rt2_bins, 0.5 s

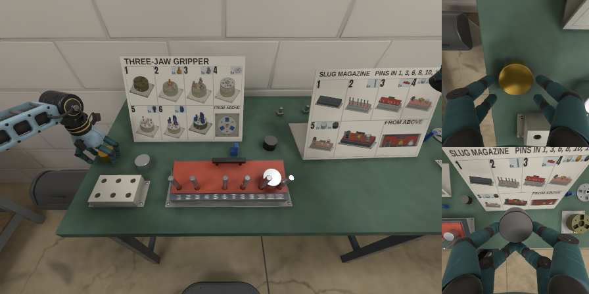R 468 -477 350, 28 0 -96, 0 -100 0, 42, tips 18 -28 130, 19 30 131, -19 5 130, -19 -4 130. L 523 405 31, 0 0 -100, 0 -100 0, 64, tips 18 40 131, 19 -40 131, -19 -40 131, -19 40 131. Base. Head 0 50. Camera 132 -1 551, 64 0 -77, 0 -100 0

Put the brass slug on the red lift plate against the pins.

0 128 128 128 128 128 128 192 128 128 128 128 128 128 128 128 128 128 128 128 128 128 128 128 128 128 143 128 121 128 128 135 128 128 135 128 128 121 128 128 128 128 128 128
